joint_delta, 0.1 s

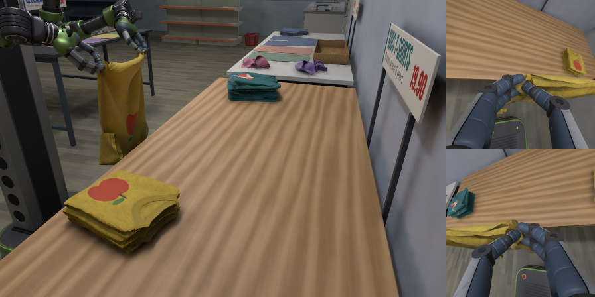R joints 12 -22 133 67 -83 70, 446 -132 267, 67 31 -68, 12 -94 -31, 0, tips 0 -8 145, 12 3 147, -12 4 146. L joints 11 -22 133 67 -83 70, 446 130 267, 67 -31 -67, -13 -94 31, 0, tips 0 8 145, 12 -3 147, -12 -5 147. Torso joints 727. Base. Camera 1116 -1005 504, -26 85 -45, 96 29 0

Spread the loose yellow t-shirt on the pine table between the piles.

R500501499500500501500t500533478i500474484m500475485 L500501499500500501501t500467478i500528483m500526484 B503500500
